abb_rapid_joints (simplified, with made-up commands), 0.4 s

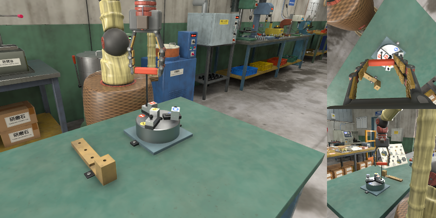R joints -9 -19 31 110 0 57 35, 415 62 222, 0 0 -100, 44 90 0, 79. Torso joints 154. Camera 1087 -90 388, -87 28 -41, 30 96 2
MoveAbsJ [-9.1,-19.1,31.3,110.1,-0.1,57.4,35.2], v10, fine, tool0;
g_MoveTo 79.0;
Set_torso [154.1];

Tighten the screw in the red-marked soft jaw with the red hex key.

MoveAbsJ [-9.0,-19.0,31.1,110.4,0.1,57.3,-18.9], v10, fine, tool0;
g_MoveTo 69.0;
